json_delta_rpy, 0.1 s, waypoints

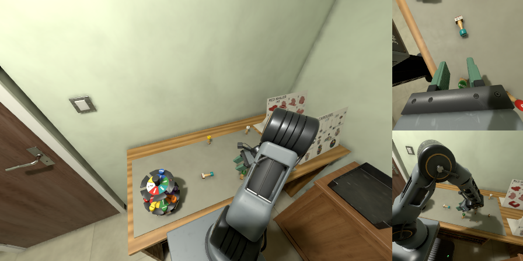R 326 -227 146, 21 62 -76, 95 -32 0, 38. Base. Camera 18 136 764, 70 -27 -66, -37 -93 0

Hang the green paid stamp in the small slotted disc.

{"arm": {"position": {"x": -20.7, "y": -48.2, "z": -20.9}, "rotation": {"roll": -0.6, "pitch": 0.2, "yaw": -11.6}}}
